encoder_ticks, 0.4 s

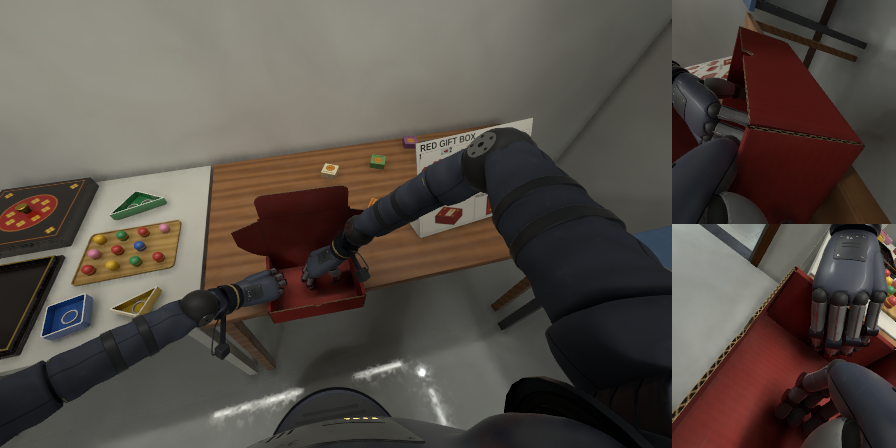R joints 86 13 -142 82 -17 16 94, 453 -28 799, -3 -5 -100, -4 100 -5, 40, tips 15 19 124, 21 74 125, 4 75 125, -13 75 122, -27 77 109. L joints 27 49 -69 103 44 -18 -43, 458 118 803, 55 -6 -83, -4 99 -10, 4, tips 10 -39 122, 21 -57 124, 4 -58 124, -13 -60 121, -27 -61 109. Torso joints 780. Base. Head -9 52. Camera 122 -12 1486, 62 -9 -78, -15 -99 0
3028,2200,433,2982,1850,2227,3113,40,15,19,124,21,74,125,4,75,125,-13,75,122,-27,77,109,2352,2603,1261,3218,2551,1841,1559,4,10,-39,122,21,-57,124,4,-58,124,-13,-60,121,-27,-61,109,780,0,0,2048,1950,2636

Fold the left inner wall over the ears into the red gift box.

3020,2188,423,2965,1851,2238,3118,46,15,19,124,20,75,125,5,85,129,-13,75,122,-28,77,109,2358,2607,1256,3221,2558,1844,1556,9,9,-35,122,21,-60,124,4,-62,124,-13,-63,121,-27,-64,109,780,0,0,2048,1952,2636
